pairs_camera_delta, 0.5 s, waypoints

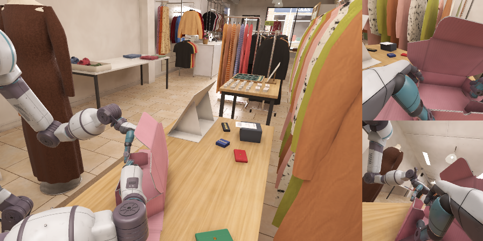R -175 221 794, -15 36 92, 1 -93 36, 33, tips 24 21 138, 24 95 139, 8 54 93. L -162 151 954, 21 93 -32, -97 15 -21, 103, tips 21 9 153, 31 -111 155, 4 -117 154. Base. Camera 581, 4 -92 -38

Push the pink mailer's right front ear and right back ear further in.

R: position x=-17 y=-7 z=+15 rotation rx=+0.2 ry=+0.2 rz=+0.1 grip=-1 thumb thumb_x=+0 thumb_y=+0 thumb_z=+1 index index_x=+0 index_y=+0 index_z=+0 middle middle_x=+0 middle_y=+0 middle_z=+0 | L: position x=+0 y=+1 z=+0 rotation rx=-0.2 ry=-0.1 rz=+0.3 grip=-3 thumb thumb_x=+0 thumb_y=-2 thumb_z=+0 index index_x=-1 index_y=-2 index_z=+0 middle middle_x=+1 middle_y=+4 middle_z=+1 | base forward=+0 left=+0 turn_left=+0.0
